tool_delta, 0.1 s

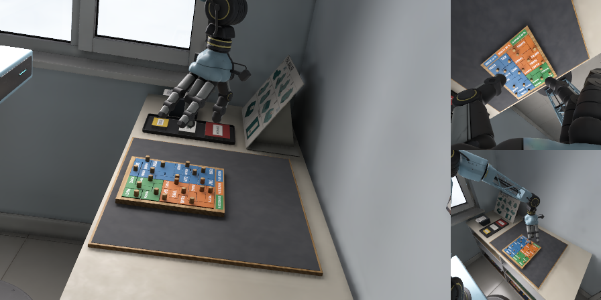R 17 457 1267, -5 100 -5, -62 -7 -78, 79, tips 0 -52 176, 30 122 159, 0 50 178, -30 125 157. Base. Camera 706, 6 39 92, 99 -15 0

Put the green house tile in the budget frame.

done
